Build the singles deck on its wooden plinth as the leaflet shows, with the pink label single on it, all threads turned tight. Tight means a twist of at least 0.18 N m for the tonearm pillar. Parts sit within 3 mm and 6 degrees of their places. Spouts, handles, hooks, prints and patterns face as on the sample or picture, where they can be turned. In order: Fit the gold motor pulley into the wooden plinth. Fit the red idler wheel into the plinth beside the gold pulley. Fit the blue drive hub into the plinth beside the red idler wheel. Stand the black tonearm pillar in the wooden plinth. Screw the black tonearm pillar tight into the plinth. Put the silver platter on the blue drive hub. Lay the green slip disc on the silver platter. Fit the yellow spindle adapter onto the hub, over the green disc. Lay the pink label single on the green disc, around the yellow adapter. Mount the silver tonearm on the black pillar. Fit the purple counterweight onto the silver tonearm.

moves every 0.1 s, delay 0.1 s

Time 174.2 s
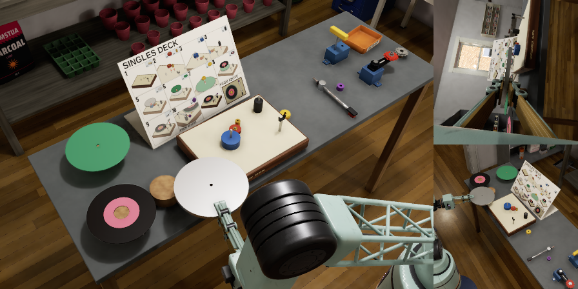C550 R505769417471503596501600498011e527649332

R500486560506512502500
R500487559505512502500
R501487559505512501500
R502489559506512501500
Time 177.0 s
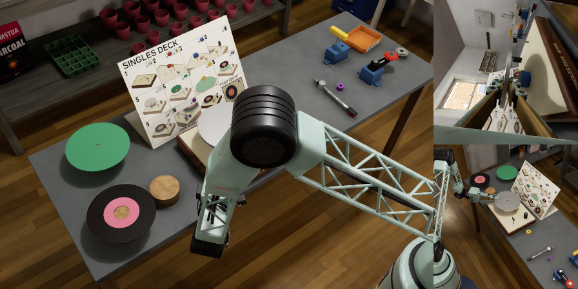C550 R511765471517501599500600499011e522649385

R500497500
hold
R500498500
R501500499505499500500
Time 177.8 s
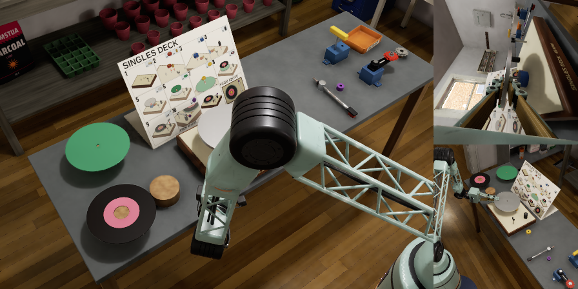C550 R510767470518503598500600497011e522649384

hold
hold
hold
R500498501
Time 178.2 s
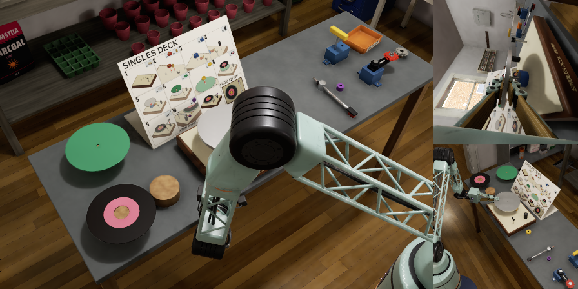C550 R511767470517503599500600497011e522649384

R501501501
R502503501
R501505500
R500506500
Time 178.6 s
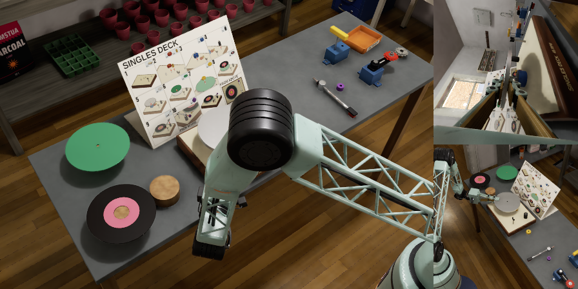C550 R511769470516502599500600498011e521651385

R500508500
R501509500
R502509500
R501507500
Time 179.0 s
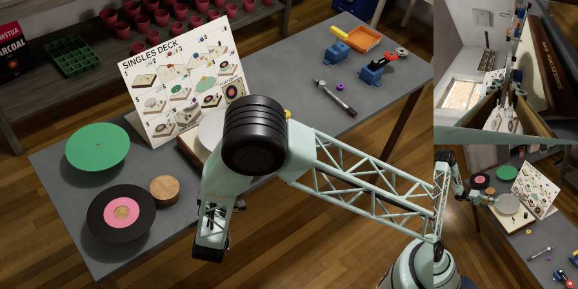C550 R511773470516502599500600498011e518655385

R500505500505501499500
R500503501504500500500
R501500501504500500500
hold
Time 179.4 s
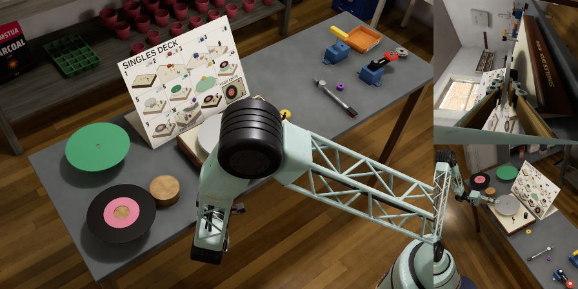C550 R510777470517504598499600496011e517657385

R500498500505500499500
hold
hold
R501498500498500500510
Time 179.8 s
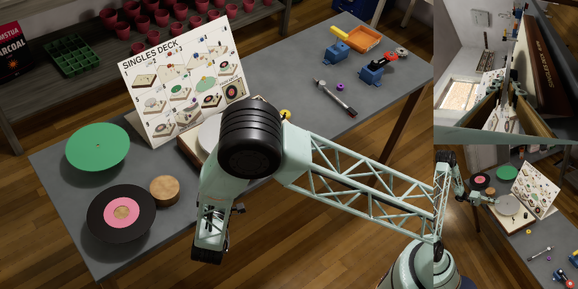C550 R511777470517503598499600497011e517658385

R501497499
R500500495
R498505490
R498503486502500500500
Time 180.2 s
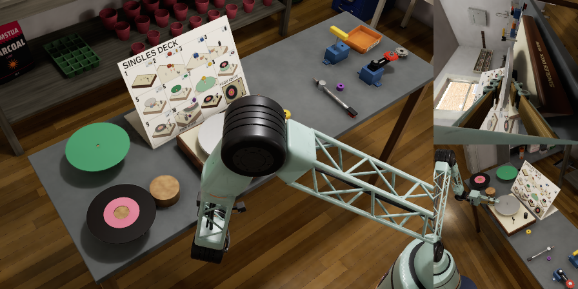C550 R510777469517506598499600494022e518655385

R498501484
R498500484498500500500
R498499486494500501500
R499498489490500501500
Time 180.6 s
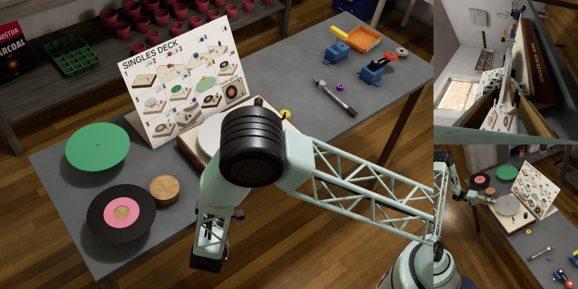C550 R509777463517506598499600494022e517657380

R499498491487500502500
R499497493484501502500
R499496493483501502500
R500497496487500502500
